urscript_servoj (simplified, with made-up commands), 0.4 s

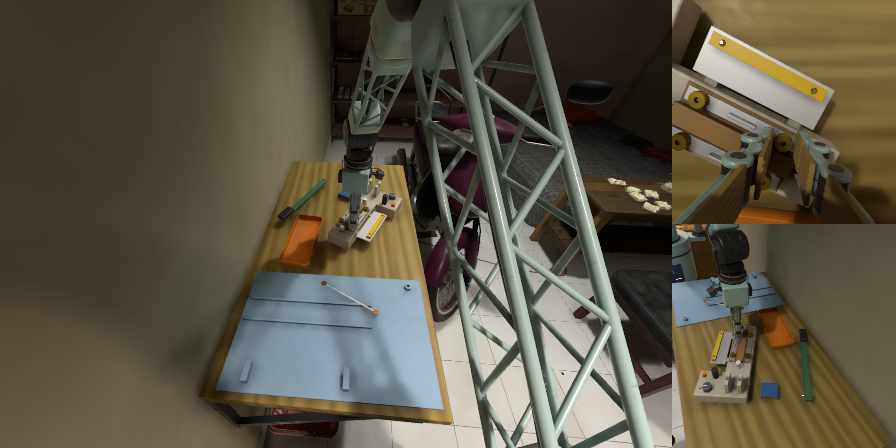R joints -15 45 98 0 37 111, 813 213 94, 0 0 -100, -100 10 0, 27. Torso joints 145. Camera 63 217 760, 73 6 -68, 9 -100 0
servoj([-0.2644, 0.7852, 1.7089, 0.0022, 0.6455, 1.9315])
rq_move(216)
set_torso([0.145])

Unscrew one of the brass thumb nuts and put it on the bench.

servoj([-0.2648, 0.7859, 1.7089, 0.0008, 0.6449, 2.5998])
